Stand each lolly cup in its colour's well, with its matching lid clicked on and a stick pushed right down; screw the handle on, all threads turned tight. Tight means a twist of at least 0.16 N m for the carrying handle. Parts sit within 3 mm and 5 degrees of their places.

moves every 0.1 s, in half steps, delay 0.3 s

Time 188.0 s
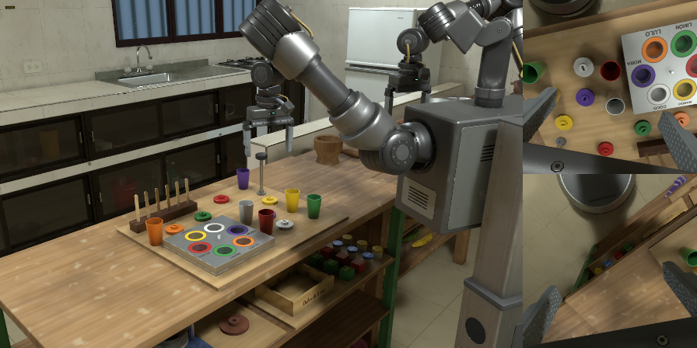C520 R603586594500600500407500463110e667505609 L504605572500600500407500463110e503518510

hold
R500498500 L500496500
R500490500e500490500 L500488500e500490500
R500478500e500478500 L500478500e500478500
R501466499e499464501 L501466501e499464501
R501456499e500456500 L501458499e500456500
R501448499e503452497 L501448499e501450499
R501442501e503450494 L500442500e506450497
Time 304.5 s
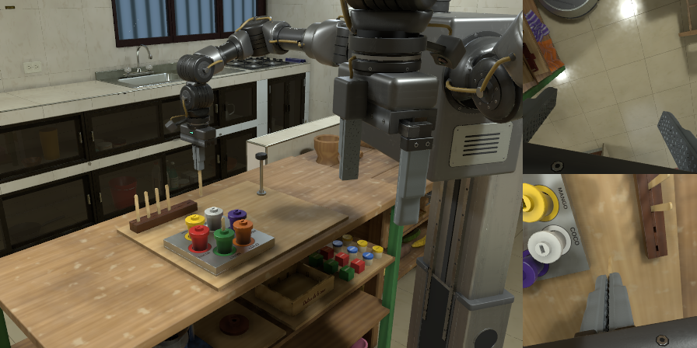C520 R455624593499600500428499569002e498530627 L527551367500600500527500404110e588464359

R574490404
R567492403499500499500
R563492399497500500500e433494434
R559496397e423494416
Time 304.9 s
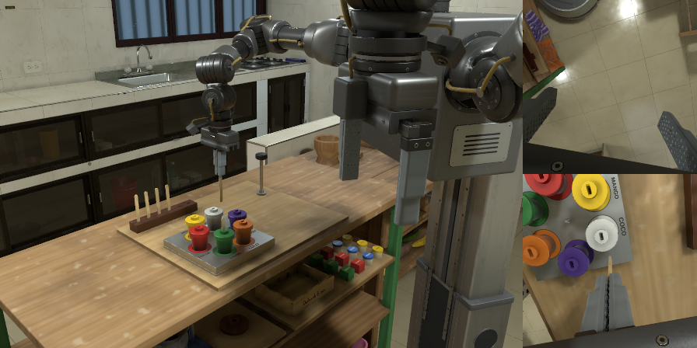C520 R471622575498600499428499569002e497530627 L527551367500600500527500404110e588464359

R547504414
R534514438
R517510466
hold
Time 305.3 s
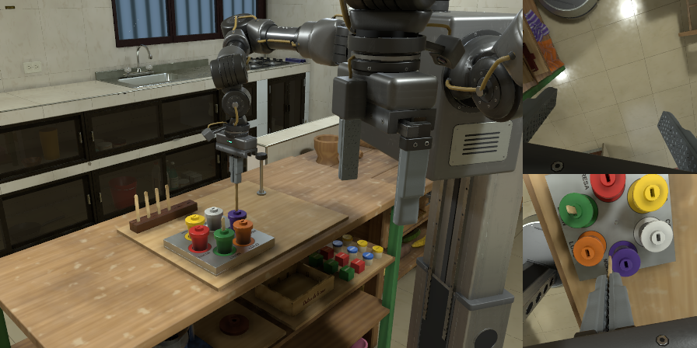C520 R483621555497600498428499569002e484528615 L527551367500600500527500404110e588464359

R501502501
hold
R500500500
hold
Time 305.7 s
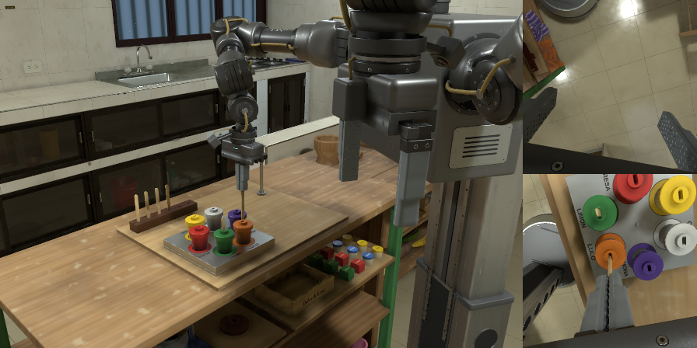C520 R486622549498600498428500569002e477530606 L527551366500600500527500404110e588464360

R499502499
R500506500
R501512501
R501516501
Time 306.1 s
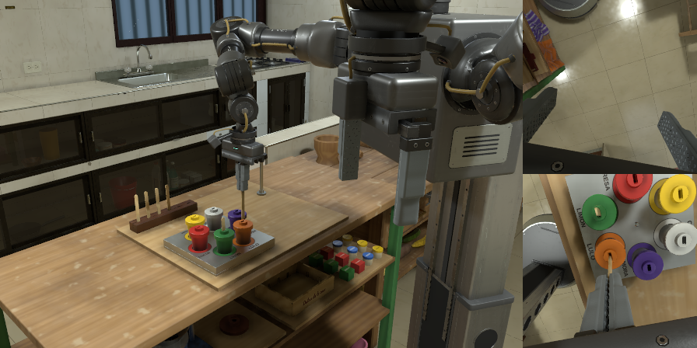C520 R486623549498600498428500569002e477530606 L527551367500600500527500404110e588464360

R501522501
R500540500
R500566500
R500578500
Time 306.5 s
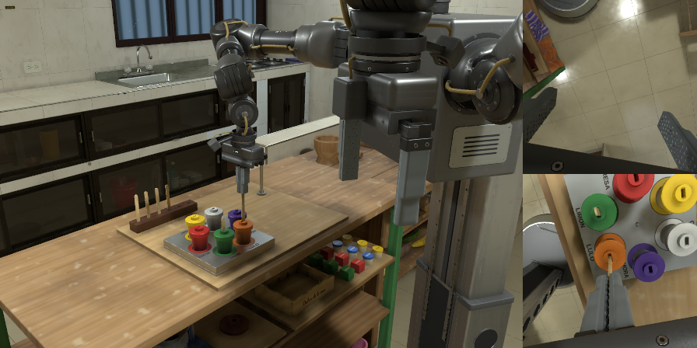C520 R486625549498600498428500569002e477532606 L527551367500600500527500404110e588464360

R500574503e503546494
R500554503
R500534500
R501516499500500500512
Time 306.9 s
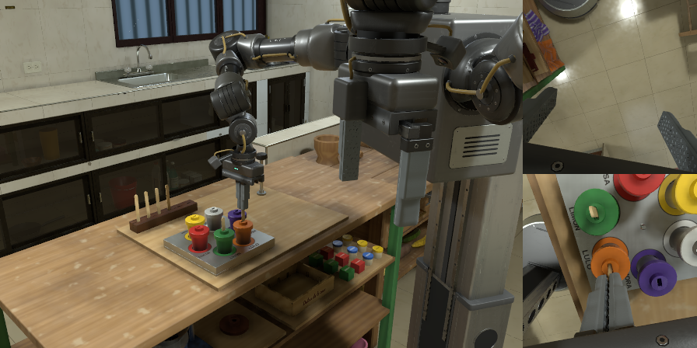C520 R486638549498600498428500569002e477540605 L527551366500600500527500404110e588464360

hold
hold
hold
hold
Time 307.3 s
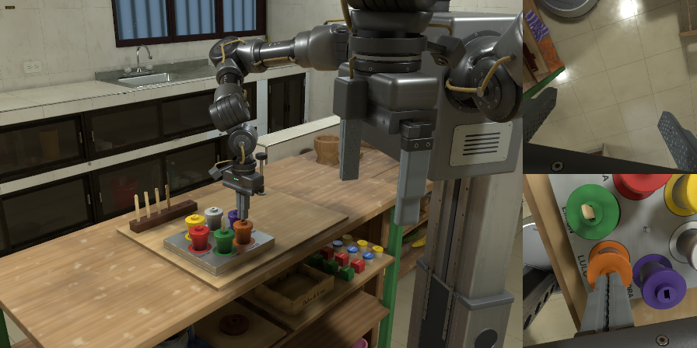C520 R486643549498600498428500569002e477545604 L527551366500600500527500404110e588464359

R500498500
hold
hold
hold
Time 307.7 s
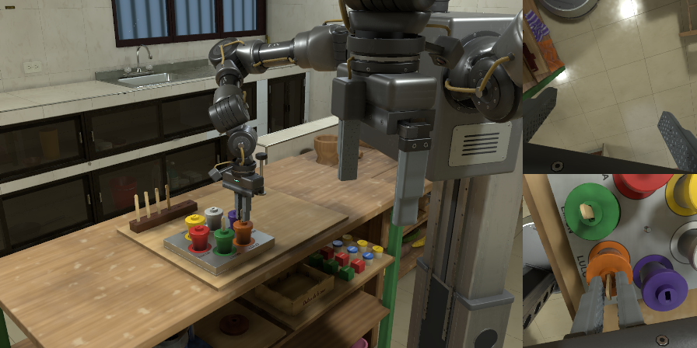C520 R486644550498600498428500569014e477545604 L527551367500600500527500404110e588464359

hold
hold
R500472500
R499442501
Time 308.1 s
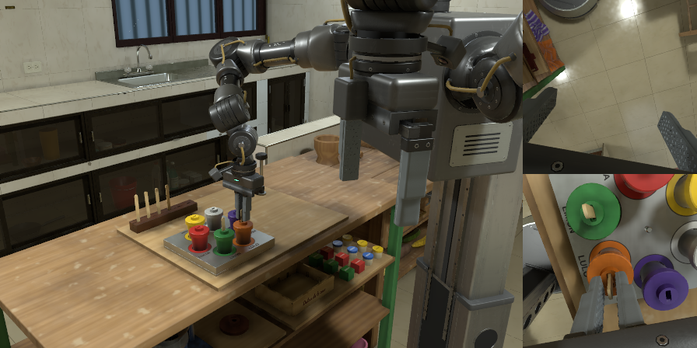C520 R486644549498600498428500569014e477545604 L527551366500600500527500404110e588464359

R482426507
R462432518
R432454531
R409480545501500499500
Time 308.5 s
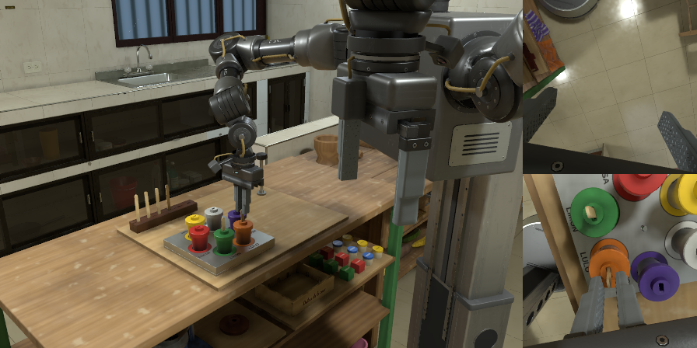C520 R486637550498600498427500569014e477542604 L527551367500600500527500404110e588464359

R396498554
R396504557501500499503e513490516
R399506563e507488510
R405504569
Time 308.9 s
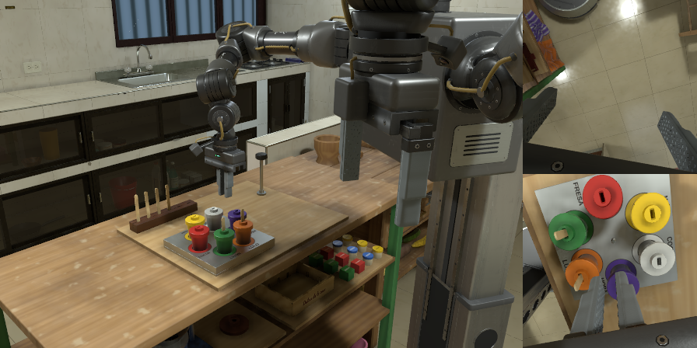C520 R472629556499600498428500569014e481534611 L527551366500600500527500404110e588464359

R412504573501500501500
R415504579
R419506586
R424506589
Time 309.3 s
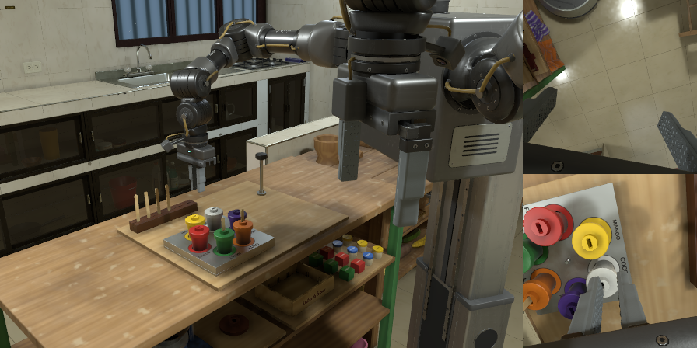C520 R452630569500600499428501569017e483532613 L527551366500600500527500404110e588464359

R429508593503500500500
R434510590
R449516576
R464522555
